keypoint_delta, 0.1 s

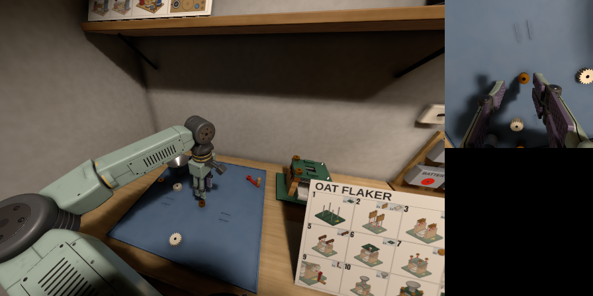R -65 438 382, 0 100 0, -50 0 -87, 44. Base. Camera 550, 0 56 83, 100 0 0

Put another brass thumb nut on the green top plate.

R482519498496500502504500498 B500500500
